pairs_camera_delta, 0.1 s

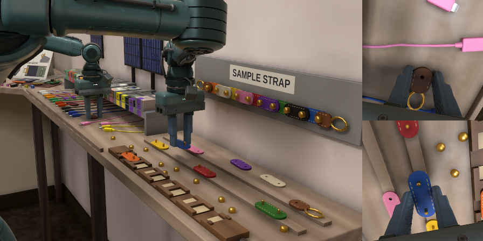R -2 48 1054, 0 97 26, -87 13 -48, 27. L -292 -19 1465, -1 97 25, -85 12 -51, 28. Base. Camera 359, 0 -97 -25

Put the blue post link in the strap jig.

R: position x=+0 y=+1 z=+0 rotation rx=-0.1 ry=+0.0 rz=+0.0 grip=-7 | L: position x=+4 y=-13 z=-19 rotation rx=+0.1 ry=+1.4 rz=+0.4 grip=-1 | base forward=+0 left=+0 turn_left=+0.0
